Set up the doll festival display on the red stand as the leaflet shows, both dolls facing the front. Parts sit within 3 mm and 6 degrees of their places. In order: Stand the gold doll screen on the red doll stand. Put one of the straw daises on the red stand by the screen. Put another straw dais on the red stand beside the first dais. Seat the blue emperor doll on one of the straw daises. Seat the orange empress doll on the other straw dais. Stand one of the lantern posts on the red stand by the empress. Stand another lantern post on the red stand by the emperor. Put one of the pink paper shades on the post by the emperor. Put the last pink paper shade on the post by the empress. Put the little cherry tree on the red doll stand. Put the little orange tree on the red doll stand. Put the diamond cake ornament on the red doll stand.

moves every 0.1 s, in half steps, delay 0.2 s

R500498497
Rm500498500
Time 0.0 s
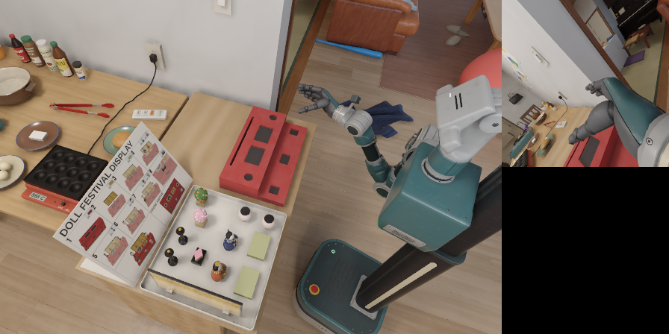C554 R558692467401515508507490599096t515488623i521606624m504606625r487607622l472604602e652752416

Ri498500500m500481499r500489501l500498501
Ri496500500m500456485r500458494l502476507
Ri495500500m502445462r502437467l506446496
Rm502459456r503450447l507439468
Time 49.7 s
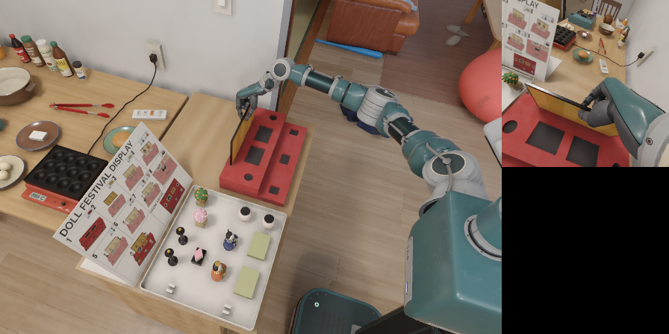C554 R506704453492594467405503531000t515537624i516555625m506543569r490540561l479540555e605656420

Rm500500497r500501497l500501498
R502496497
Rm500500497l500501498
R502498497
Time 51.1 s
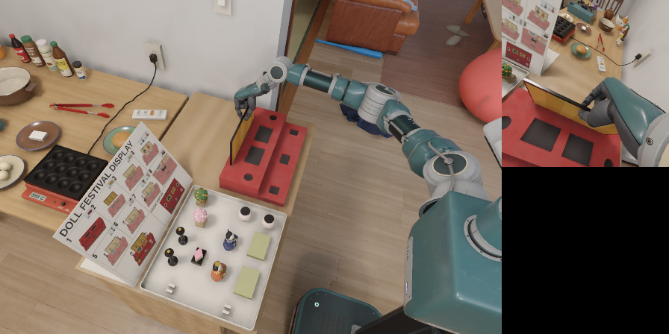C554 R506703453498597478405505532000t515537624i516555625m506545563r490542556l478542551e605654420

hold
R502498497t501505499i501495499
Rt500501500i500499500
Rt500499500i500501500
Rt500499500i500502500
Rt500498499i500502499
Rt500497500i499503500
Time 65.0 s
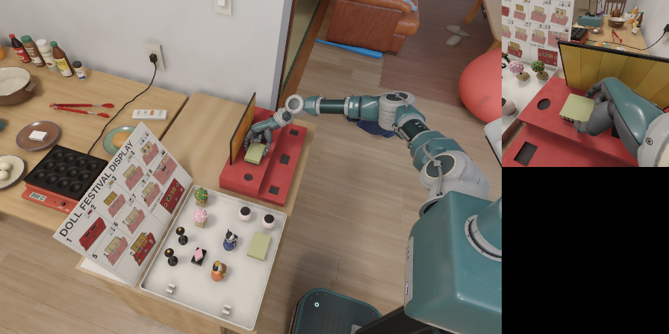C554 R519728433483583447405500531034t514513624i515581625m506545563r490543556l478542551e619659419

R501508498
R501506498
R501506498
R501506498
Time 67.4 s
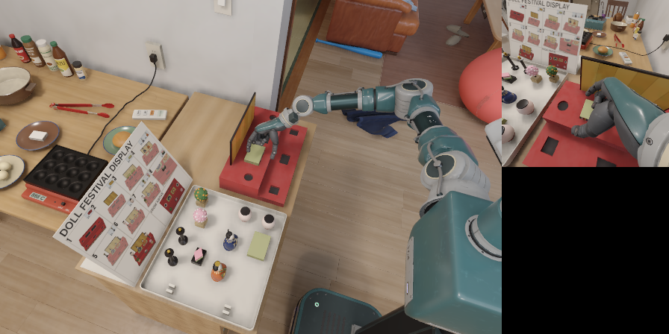C554 R522718420484586451405500531049t515503625i515591626m506544574r490539564l478539558e628649421

R494518384511500496500r500501501
R495522382510502497500
R497526384510502497500
R499526385510502497500
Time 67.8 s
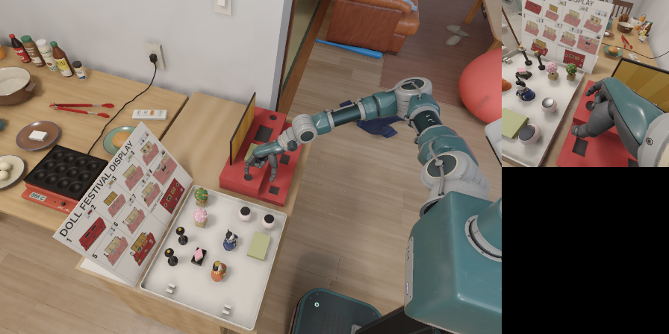C554 R521721397487590457405500530049t515503625i515591626m506544574r490540566l479539560e628648422

R501528389510500497500e471554488
R503530388508500499500e470560484
R507530391507500498500
R508530395506502499500
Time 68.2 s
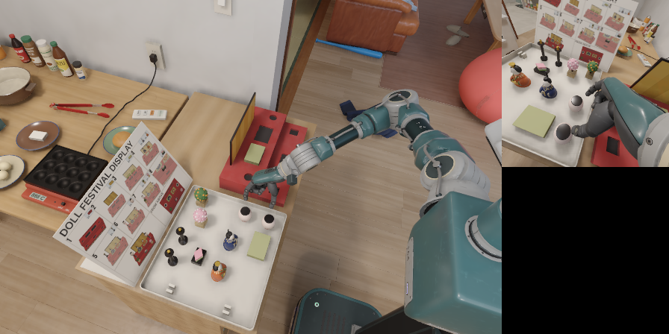C554 R520726375488592463405500531049t515503625i515591626m506544574r490540566l479539560e623657420

R509530408504502498500
R508530422503500500500
R505530445
R503526464503500500500
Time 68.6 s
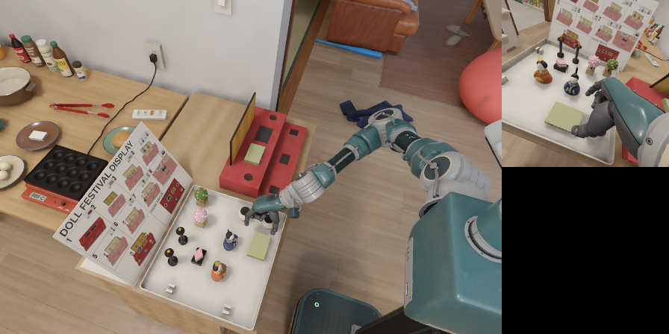C554 R522733355489594466405500532049t515503625i515591626m506544574r490540566l479539560e617671414

R501516483
hold
R501502498
hold
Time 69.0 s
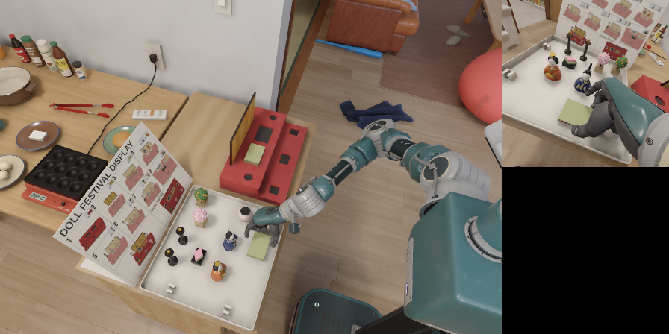C554 R522737349489594468405500532049t515503625i515591626m506544574r490540566l479539560e614679410

hold
R501498498
R501500498t500502500i500498500
R499510494t500503500i500497500
R497522490t500508500i500492500m500500498r500500498l500500498
R498532486t500501500i500499500m500500501r500500501l500500499
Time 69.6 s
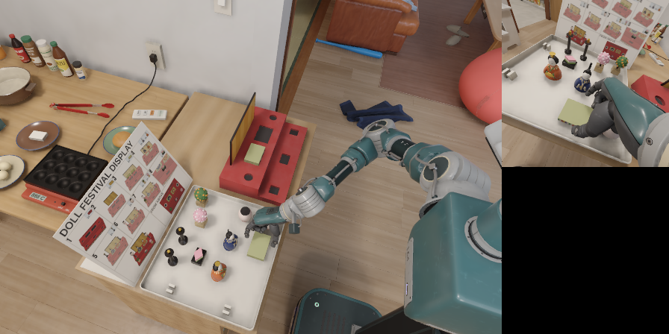C554 R522737349489594468405500532049t515503625i515590625m506544574r490540566l479539560e614679410

R500534484m500500501r500500501l500500501
R500532487r500500501l500500501
R499524489
R499512494500500500500
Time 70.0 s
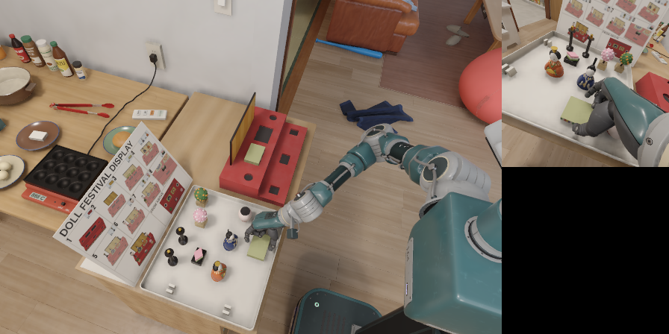C554 R521743347489594468405500532043t515507625i515587626m506544574r490540566l479539559e614683407

hold
R501500498
hold
hold
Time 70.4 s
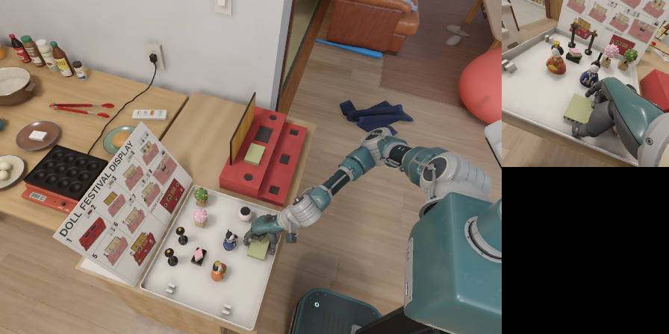C554 R521746346489594467405500532045t515505625i515588625m506544574r490540566l478539560e613684406

hold
Rt500502500i500498500
Rt500504500i500496500
R501498498i500495500
Rt500504500i500495500
Rt500503500i500495500
Rt500503500i500495500
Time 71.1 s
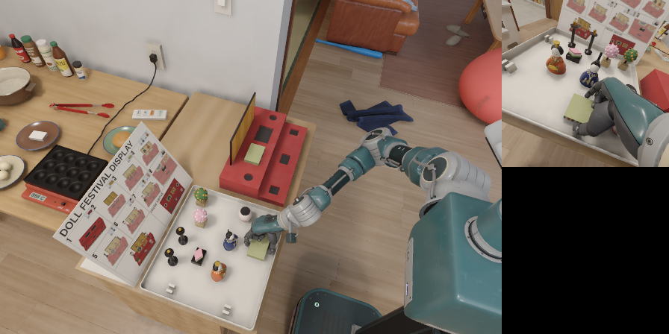C554 R521746346489594467405500532040t515509625i515584625m506544574r490540566l478539560e613685406

Rt500499500i500499500
Rt500504500i500496500m500500499r500500499
Rt500509499i501491499m500500497r500500497l501500497
Rt500514499i501487499
R501496498t501513499m500500497r500500497
R500482497t501514498i501486498m500500497r500500497l501500497
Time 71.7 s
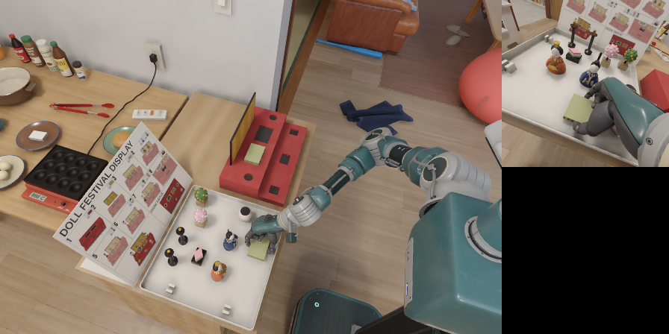C554 R521746346489594467405500532036t515511624i515580625m506544573r490540564l479539558e613684406

R498464499t501514499m500500497e493478515
R499442504m500500497r500500497
R496426515m500500497r500500497l500500498
R492416537
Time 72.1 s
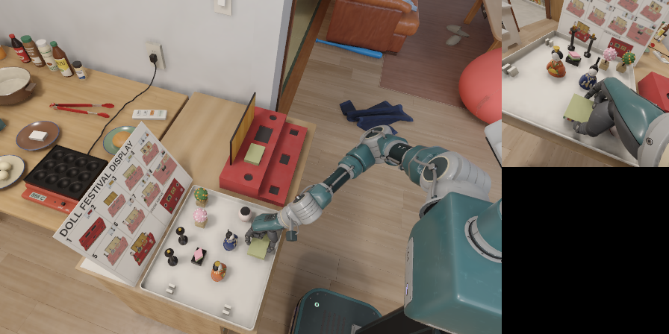C554 R521741346489594467405500532035t515511624i515579625m506544569r490540561l479539555e613683407

R488418564m500500497r500501497l500501498
R489430588
R495446600
R502460608m500501498r500501499l500501499
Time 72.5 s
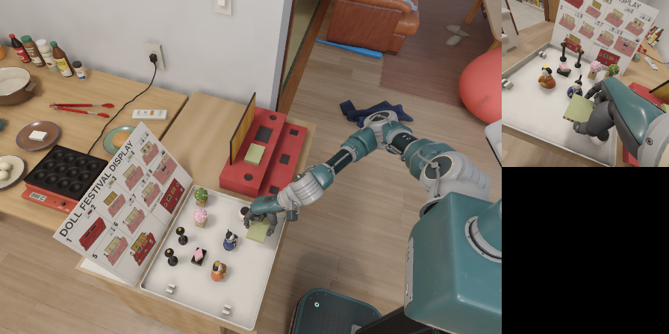C554 R519726356489594468405500532035t515511624i515579625m506544565r490540558l479540553e613673413

R507472612
R510480614
R511486615r499501499l500501499
R514492615
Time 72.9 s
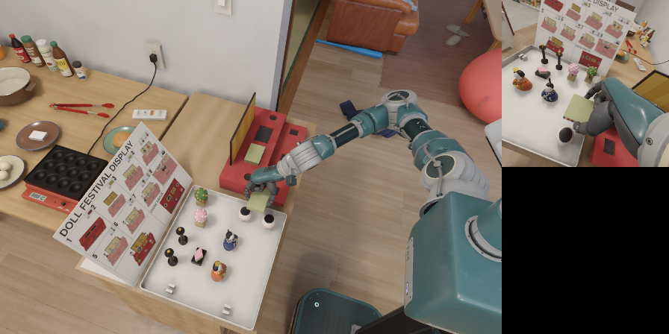C554 R519719378489594467405500532036t515511624i515579625m506545563r490541557l478541551e621658420

R514496615
R514498615
R514500615
R514502615
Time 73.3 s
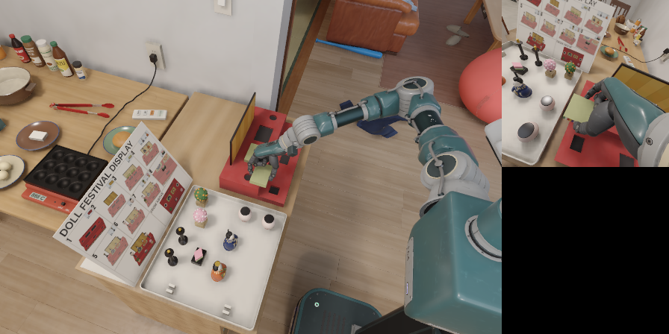C554 R522718402489594467405500532036t515511624i515579625m506545563r490542556l478542551e628647422

R514504615
R513506614
R511508613
R509510611e469524501
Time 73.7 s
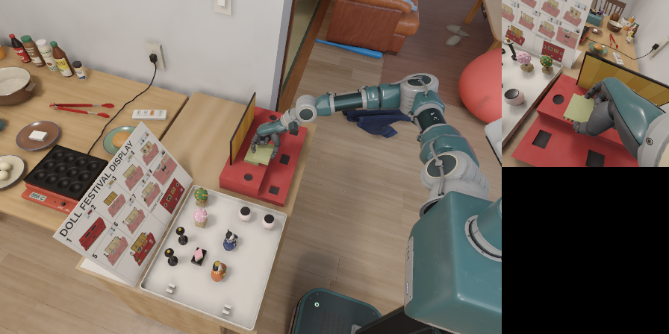C554 R525718426489594467405500532036t515511624i515579625m506545563r490542556l478542551e630645422

R509514609
R506520596
R507528576
R506534548
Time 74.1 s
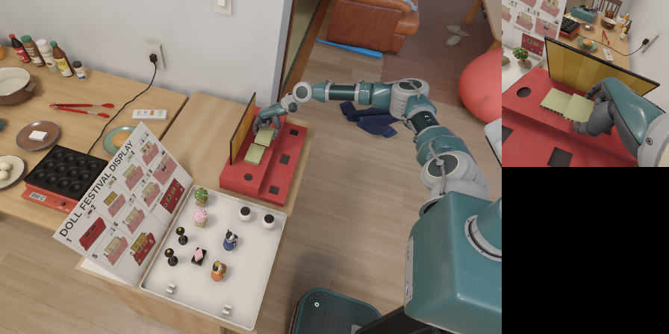C554 R526721449489594467405500532036t515511624i515579625m506545563r490542556l478542551e625649422

R504532524
R502522507
hold
hold
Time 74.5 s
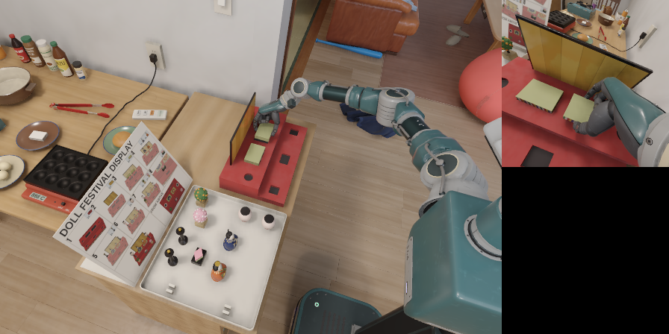C554 R527728458489594467405500531036t515511624i515579625m506545563r490542556l478542551e618656420

hold
R500498497501500498500
R497502498504500498500
R496504499
R497506498503500500500
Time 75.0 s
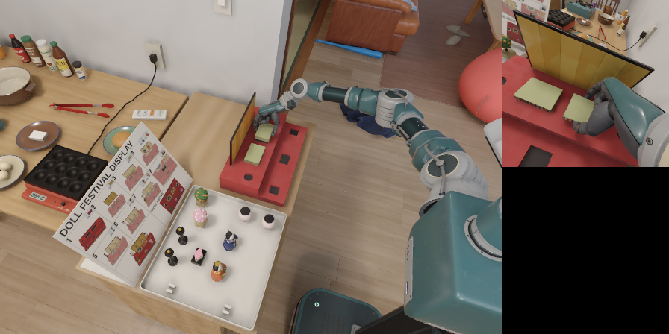C554 R527728458489594467405500532036t515511624i515579625m506545563r490542556l478542551e617657420

R500506497
R502506497
R502506497
R501506498
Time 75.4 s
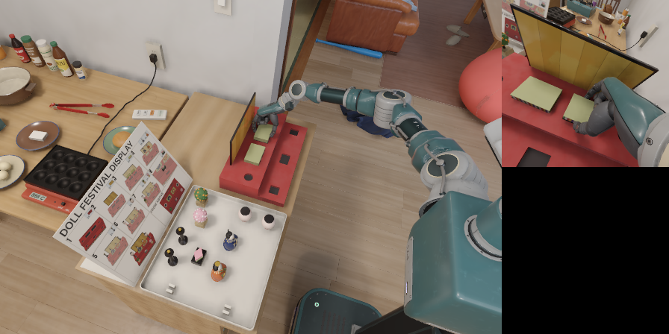C554 R526730459490595469405500531036t515511624i515579625m506545563r490542556l478542551e616658420

hold
hold
hold
R502502497t500507500i501494500
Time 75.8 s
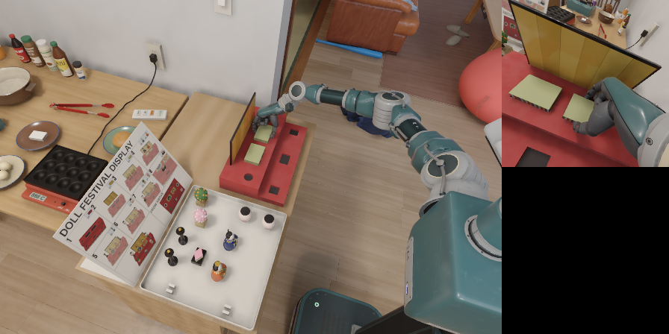C554 R526731459490595469405500532036t515511625i515579625m506545563r490542556l478542551e615659420

Rt499500500i500500501
Rt500499500i500501500
Rt500498500i500501500
Rt500498500i500502499
R501498496t500497500i500502500
R503484500t499490500i500510500m500499504r500500503l500498503
R505464504t499489500i500509500m500498507r500499503
R506442495499502502500t499495500i500506500m500498507r500498507l501498506
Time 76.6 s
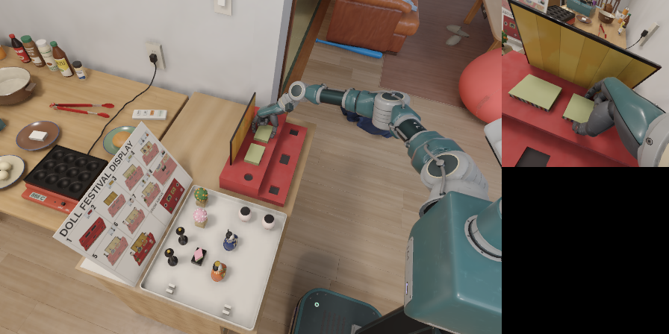C554 R526731459490595469405501532040t516508625i515583625m506545563r490542556l478542551e615659420

R505432474498504503500t500501500m500500506r500499505l501500504
R501442437495508506500t500503500m500501504l501500502
R494458407492512507500m500501503r500500502l500500502
R487476386488516509500r500500502
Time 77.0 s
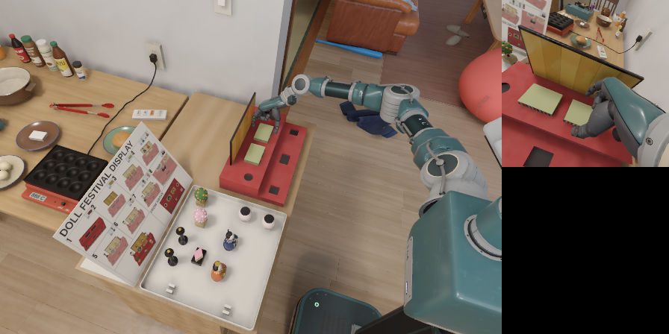C554 R527721457488594468406500533050t515501625i515591626m506543572r490540563l479540557e620653421

R481484384487518510500t500501500r500500502
R479494387486520512500r500500502l500500501
R478498394486520512500
R481502404486520512500l501500501
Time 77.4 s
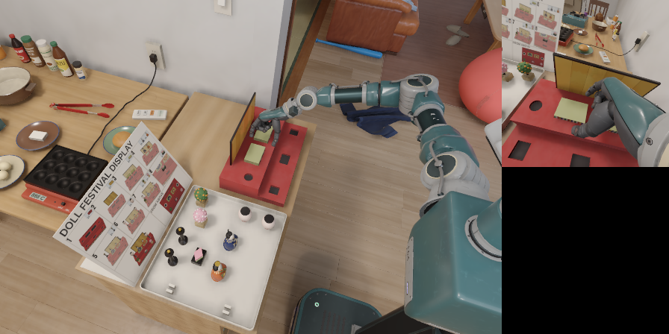C554 R524716435479591464410497544049t515503625i515590626m506544574r490540565l478540558e630645422

R484502416487518510500
R488504422488518509500
R488506422487518510500
R487510419489518511500
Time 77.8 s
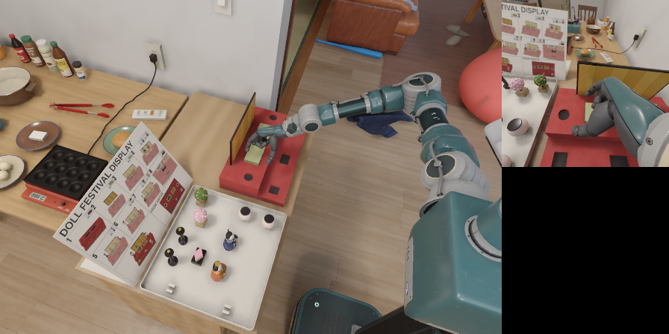C554 R519716417467585459417495556049t515503625i515590626m506544574r490540566l479540559e632644422

R487512416487520513500e505560487
R484514406485524513500e510588475
R484520396483528515500e512616459
R485524389482528516500
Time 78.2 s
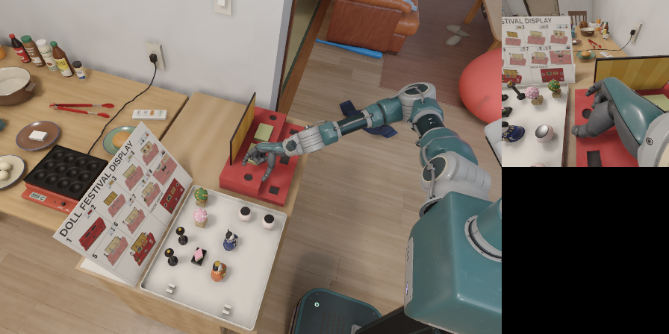C554 R516718401455579457426494567049t515503625i515590626m506544574r490540566l479540559e632651420

R486528385482528516500
R487528386482528516500
R487528386483526515500e500632393
R486526395487522513500e493608395
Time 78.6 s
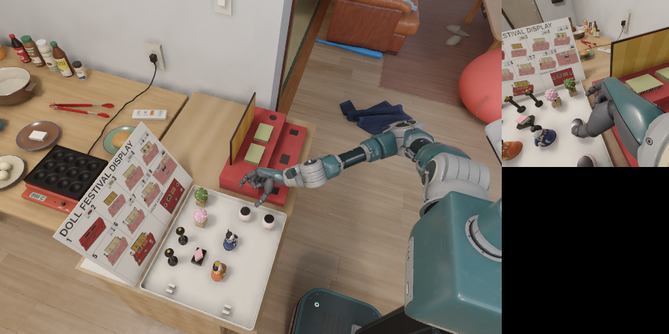C554 R512723379439568458440496580049t515503625i515590626m506544574r490540566l479540559e633677409

R484524406490516510500
R484524429492512507500
R483524451
R484516472499504502500
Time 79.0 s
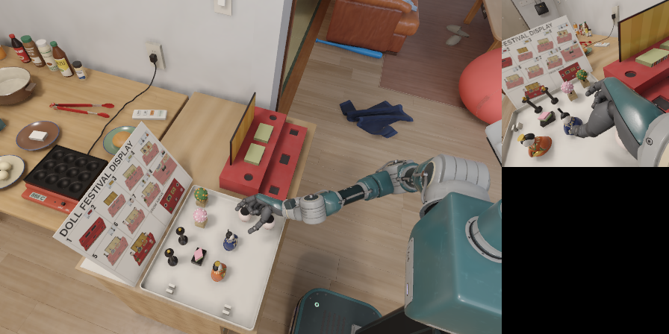C554 R508727359428559462453499588049t515503625i515590626m506544574r490540566l479540559e632700388

hold
hold
hold
hold
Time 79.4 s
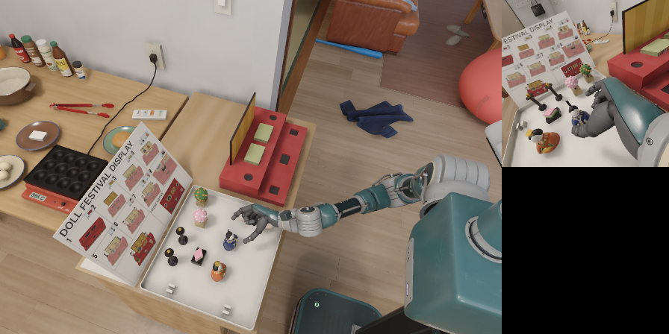C554 R506730354427557463455500589049t515503625i515590626m506544574r490540566l479540559e630706379

hold
R500500497t500499500i500501500
R493506492t500505500i500495500
R483512486t500511500i500489500
R475518483
R472518483t500510500i500489500
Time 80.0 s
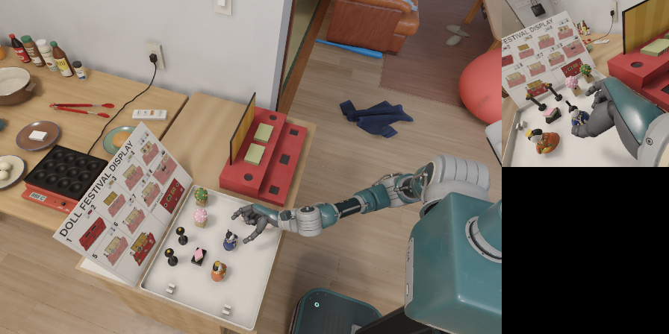C554 R505730354427557463455500589048t515504625i515590626m506544574r490540566l479540559e629706379

R477518484t500508500i500495500
R483514486t500502500i500495500e482506494
R491508493t500502500
R497500498i500496499
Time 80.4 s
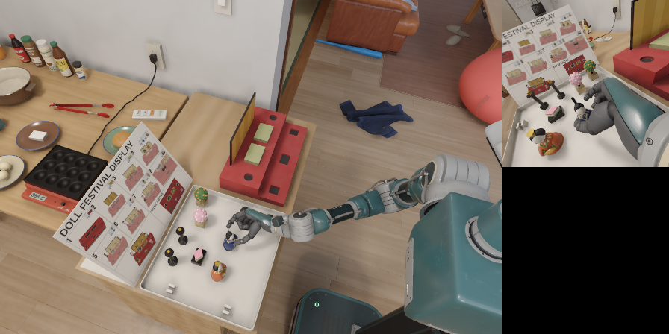C554 R500734351427557463455500589028t515517625i515576626m506544574r490540566l479540559e625709375

Rt501507499i501492499m500500499r500500498l500500499
Rt500501500i500499500m500500501r501500500l500499500
Rt500501500i500502500m500500501r500500501
Rt499498500r500500501
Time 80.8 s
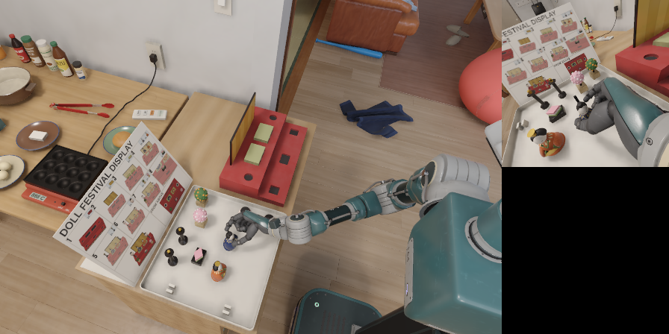C554 R499735351427557463455500589023t515519625i515572625m506544574r490540566l479540559e623709374

R501500498t500499500
hold
hold
R501500498t500505500i500496500
hold
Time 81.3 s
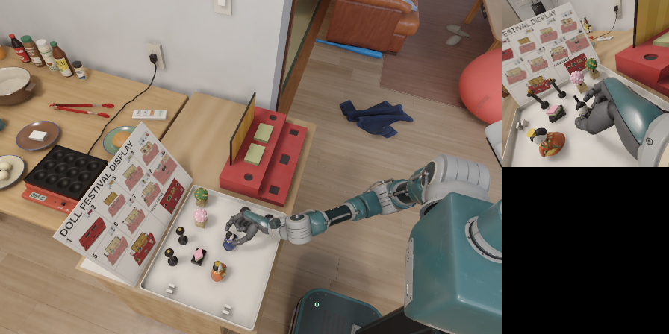C554 R499735351427557463455500589024t515520624i515574625m506544574r490540566l479539559e623709374

Rt500505500
Rt500504500i500496500
R501500498t500504500
Rt500504500i500496500
Rt500504500i500496500
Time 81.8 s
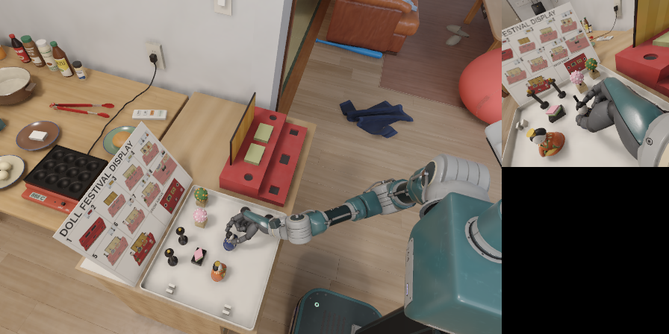C554 R499735351427557463455500589015t515526624i516568625m506544574r490540566l479539559e623709374

Rt500505500
Rt500503499i500498499
Rt500507498i500494498m500500498r500500498l500501499
Rt500510497i501490497m500500497r500500497l501500497
Rm500500497r500500497l501501497
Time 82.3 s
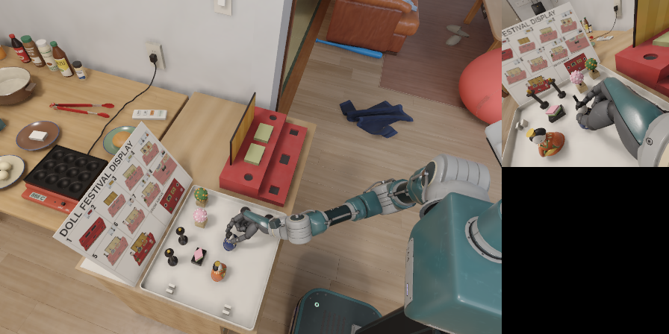C554 R499735351427557463455500589011t515529625i515567625m506544574r490540566l479539559e623709374

R501488498t501511497i502489497m500500497r500500497
R501472498m500500497r500500497l501500498
R499450507m500500497r500500497l500500498
R500434523t501511497i501489497m500500497r500500497l500500498
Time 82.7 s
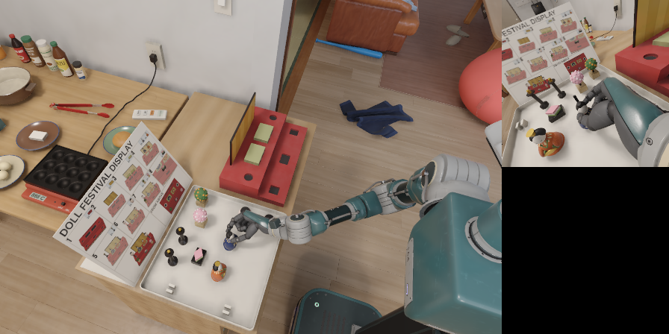C554 R499735351427557463455500589010t515530624i515566625m507544571r490540563l479540556e623709375

R503426548m500500497r500500497l500500498e496466560
R509426573m500500497l500501498e507450579
R517436592m500500497r500501498l500501498e521438587
R527446602e536430584
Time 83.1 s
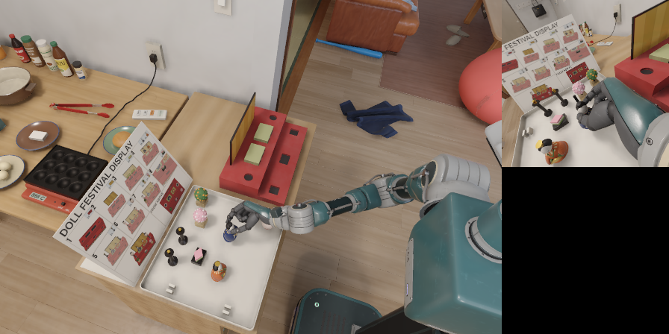C554 R499723356427557463455500589010t515530624i515565625m507544567r490540559l479540554e622706381

R534458605m500501498l500501499e548420581
R538466608m500501498r499501499l500501499e553412575
R536474610e552408566
R537484612e550408557
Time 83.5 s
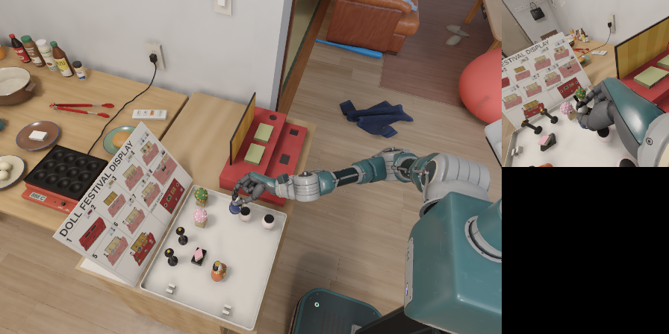C554 R504713376427558463455500589010t515530624i515565625m507544564r490541557l478541552e629692398

R535490614i502488497r500501499e544410547
R533496614e536414538
R530498615e525418532
R528498613502500501500
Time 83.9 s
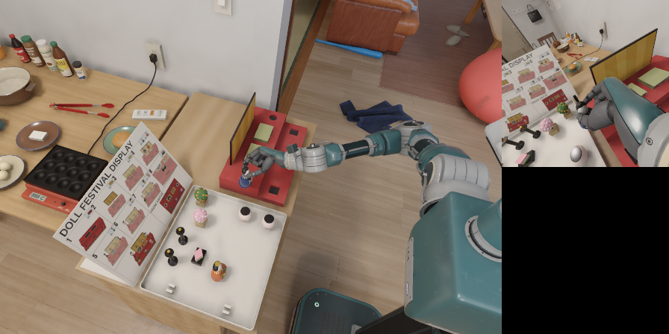C554 R511709399427558463455500589010t515530624i515565625m507545563r490542557l478542551e638674409

R526498607
R523498594
R519508570
R511520544
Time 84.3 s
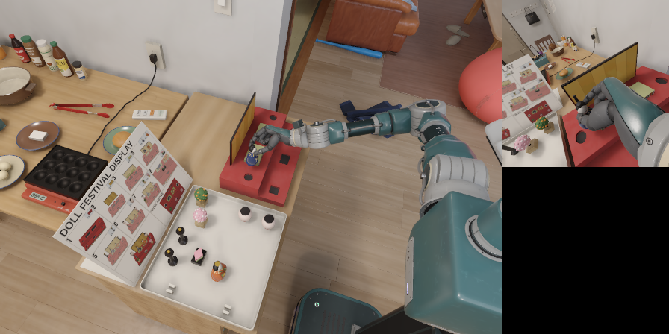C554 R517709422427557463455500589010t515530624i515565625m507545563r490542556l478542551e642659415

R505524519
hold
hold
hold
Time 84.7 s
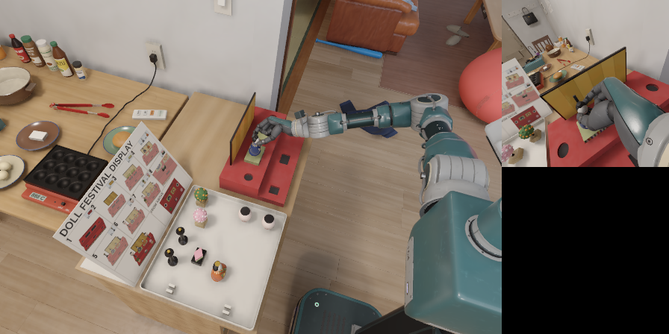C554 R519713433427557463455500589010t515530624i515565625m507545563r490542556l478542551e642657416

hold
R502500497
R501504498498498499500
R503508500
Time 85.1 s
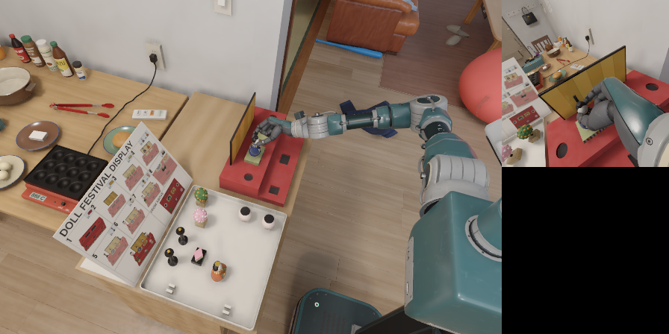C554 R519713433427557464455499589010t515530624i515565625m507545563r490542556l478542551e642657416

R503508500
R504510498
R502508497500498500500
R502508497
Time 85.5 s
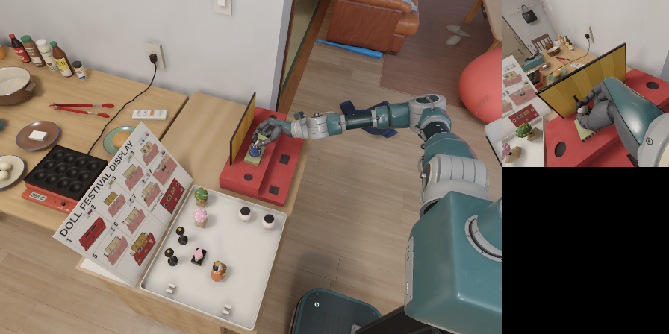C554 R519715433427558462454500589010t515530624i515565625m507545563r490542556l478542551e641657416

R501506498
R501504498
hold
R502502497
